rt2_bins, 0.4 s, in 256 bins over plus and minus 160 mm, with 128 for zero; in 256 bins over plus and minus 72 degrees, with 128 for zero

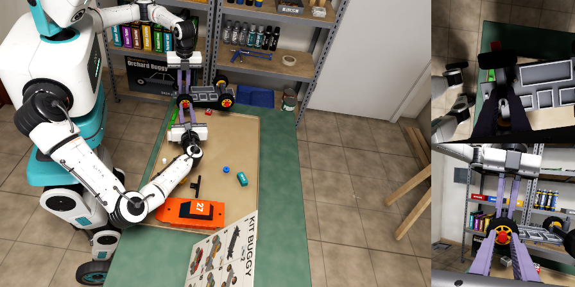R 430 78 143, 0 100 0, 100 0 -1, 27. L 429 177 154, 0 1 -100, 100 0 0, 17. Base. Camera 334 -836 901, 17 67 -72, 98 -15 9

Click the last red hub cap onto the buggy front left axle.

0 150 84 147 103 149 123 202 142 114 120 129 128 99 255 128 128 128
